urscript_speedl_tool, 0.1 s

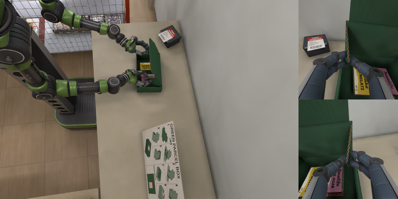R 93 1142 510, 92 39 5, 5 1 -100, 0, tips 0 -7 144, 12 10 147, -12 10 143. L 81 1143 719, 92 39 5, 5 -1 -100, 0, tips 0 6 144, 12 -10 146, -12 -10 143. Base. Camera 2103, 8 95 32, 100 -8 0

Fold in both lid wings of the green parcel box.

speedl(in_tool([-0.120, 0.020, -0.019, 0.01, 0.47, -0.06]), a=5) # right
rq_move(255) # right
set_thumb([0.000, 0.000, 0.000]) # right
set_index([0.000, 0.000, 0.000]) # right
set_middle([0.000, 0.000, 0.000]) # right
speedl(in_tool([-0.121, -0.018, -0.019, -0.03, 0.50, 0.06]), a=5) # left
rq_move(255) # left
set_thumb([0.000, 0.000, 0.000]) # left
set_index([0.000, 0.000, 0.000]) # left
set_middle([0.000, 0.000, 0.000]) # left
set_base([0.000, 0.000, 0.00])
